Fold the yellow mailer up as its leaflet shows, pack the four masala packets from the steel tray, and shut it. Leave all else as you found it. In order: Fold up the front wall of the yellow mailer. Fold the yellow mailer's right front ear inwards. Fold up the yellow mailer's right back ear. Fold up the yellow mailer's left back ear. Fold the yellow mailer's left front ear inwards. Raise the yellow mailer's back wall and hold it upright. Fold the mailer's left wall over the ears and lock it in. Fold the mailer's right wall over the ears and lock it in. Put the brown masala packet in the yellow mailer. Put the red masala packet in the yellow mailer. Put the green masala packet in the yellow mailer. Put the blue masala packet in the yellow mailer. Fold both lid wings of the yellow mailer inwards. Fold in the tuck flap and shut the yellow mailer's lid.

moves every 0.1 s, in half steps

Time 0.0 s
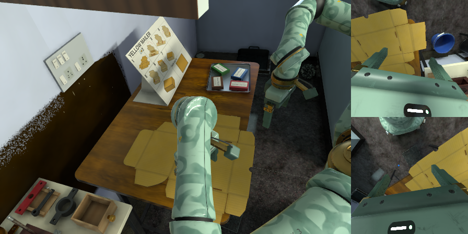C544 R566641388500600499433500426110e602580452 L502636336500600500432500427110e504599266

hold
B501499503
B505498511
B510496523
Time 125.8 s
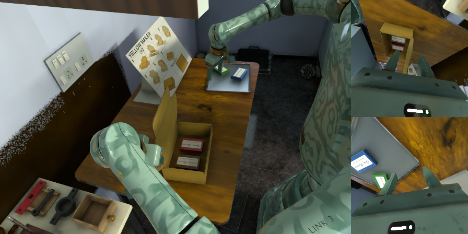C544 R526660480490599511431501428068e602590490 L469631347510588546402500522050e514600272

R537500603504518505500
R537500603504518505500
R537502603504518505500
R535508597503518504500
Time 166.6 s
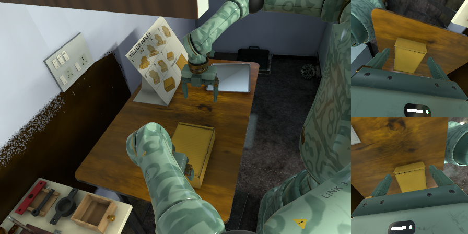C544 R507639415500600500595500469100e559573466 L483642342509595529405500531100e511569264

hold
hold
hold
hold
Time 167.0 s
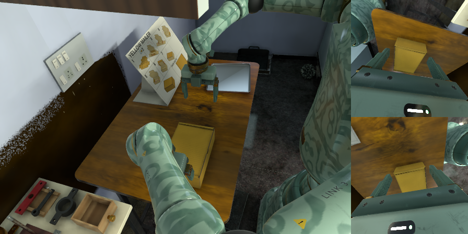C544 R507639415500600500595500469100e558573466 L483642342509595529405500531100e511569264

hold
hold
hold
hold
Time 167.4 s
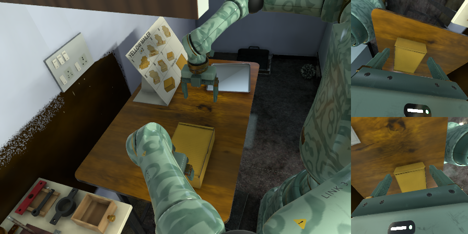C544 R507639415500600500595500469100e558573466 L483642342509595529405500531100e511569264

done
